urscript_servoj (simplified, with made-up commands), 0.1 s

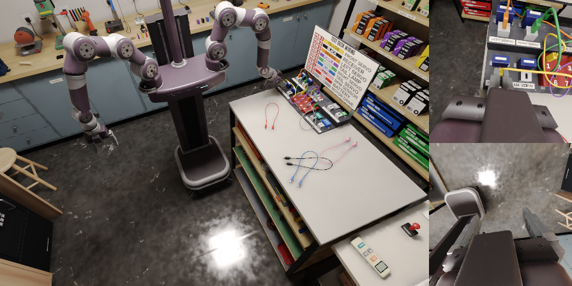R joints 60 29 23 106 0 22 -60, 238 -498 121, 0 0 -100, 0 -100 0, 94. L joints 78 21 73 84 9 -43 -1, 126 598 49, 5 71 -71, 100 -8 -1, 8. Torso joints 771. Base. Camera 1115 -183 978, -61 17 -78, 36 93 -8
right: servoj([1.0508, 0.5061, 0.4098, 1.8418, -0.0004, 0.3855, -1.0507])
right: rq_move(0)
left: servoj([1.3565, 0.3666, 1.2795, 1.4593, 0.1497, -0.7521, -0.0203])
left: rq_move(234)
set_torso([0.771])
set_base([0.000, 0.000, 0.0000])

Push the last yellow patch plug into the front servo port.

left: servoj([1.3598, 0.3652, 1.2793, 1.4606, 0.1465, -0.7513, -0.0203])
left: rq_move(207)
set_base([0.000, 0.000, -0.0001])
